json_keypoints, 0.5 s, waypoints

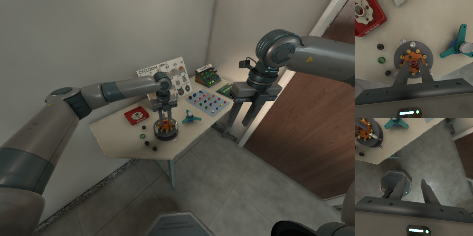R 438 -264 1008, 0 0 -100, 0 -100 0, 50. L 619 30 840, 0 0 -100, 29 -96 0, 33. Base. Camera 137 -7 1348, 71 -5 -70, -7 -100 0
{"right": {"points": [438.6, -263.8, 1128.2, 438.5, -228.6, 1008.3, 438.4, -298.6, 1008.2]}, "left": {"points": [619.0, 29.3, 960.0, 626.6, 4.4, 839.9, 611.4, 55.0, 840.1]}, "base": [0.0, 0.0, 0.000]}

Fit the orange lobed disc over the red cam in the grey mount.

{"right": {"points": [438.7, -263.6, 1128.2, 438.6, -228.5, 1008.2, 438.5, -298.5, 1008.2]}, "left": {"points": [618.8, 29.4, 952.0, 625.1, 9.3, 831.9, 612.7, 50.3, 832.0]}, "base": [-0.1, 0.0, 0.000]}
